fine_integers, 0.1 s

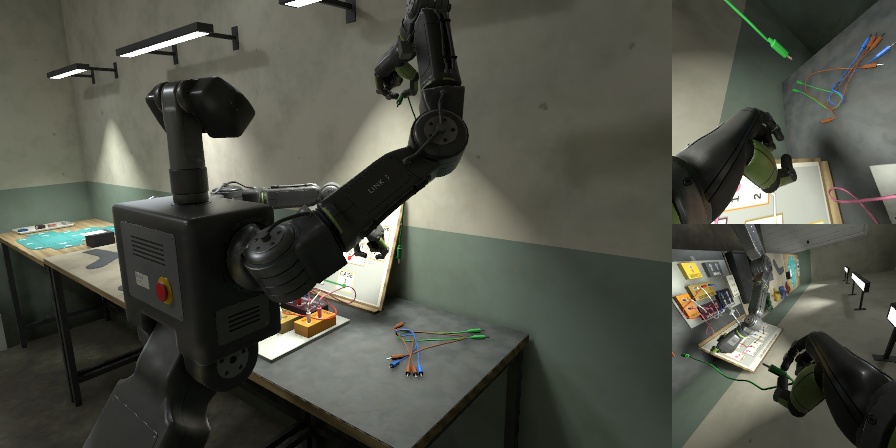R 496 -129 624, 63 12 -77, -18 98 0, 2, tips 17 33 106, 20 54 108, 7 45 63, -10 43 56, -22 42 51. L 603 49 186, 24 9 -97, -34 94 0, 12, tips 17 -28 106, 18 -67 108, 6 -43 74, -10 -40 66, -22 -39 60. Base. Camera -388 -733 564, 72 66 -21, 67 -74 -4
49638,-12950,62380,-2192,24358,834,193,1714,3265,10625,2010,5407,10822,657,4509,6272,-1000,4334,5579,-2211,4226,5055,60335,4902,18643,-4995,28433,662,1185,1730,-2811,10591,1773,-6660,10802,594,-4332,7416,-1002,-4045,6593,-2163,-3861,5983,0,0,0

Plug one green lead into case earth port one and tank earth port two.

49633,-12951,62387,-2194,24356,828,0,1662,3492,10411,2011,4727,10371,655,4488,6324,-1020,4319,5561,-2163,4182,5100,60345,4894,18635,-4994,28435,665,1228,1728,-2803,10592,1778,-6725,10716,590,-4339,7433,-1006,-4052,6598,-2139,-3859,5992,6,0,1
